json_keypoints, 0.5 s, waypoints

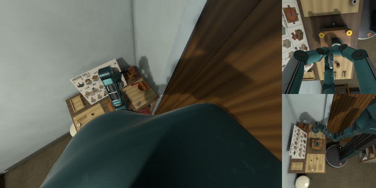R 491 -96 1090, 0 0 -100, -84 55 0, 3, tips 0 -8 152, 11 7 152, -7 4 152. Base. Camera 83 -34 1699, 38 -25 -89, -55 -84 0
{"arm": {"points": [491.2, -95.2, 1210.1, 500.8, -102.0, 1090.1, 481.6, -89.5, 1090.0], "thumb": [0.0, -8.0, 151.8], "index": [11.3, 6.5, 151.5], "middle": [-7.2, 4.2, 151.7]}, "base": [0.0, 0.0, 0.000]}

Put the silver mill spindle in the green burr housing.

{"arm": {"points": [463.3, -16.5, 1166.4, 479.5, -20.9, 1046.4, 447.1, -12.1, 1046.4], "thumb": [1.0, 10.2, 141.5], "index": [-14.7, -9.4, 130.5], "middle": [17.8, -5.8, 133.8]}, "base": [0.1, 0.0, 0.000]}
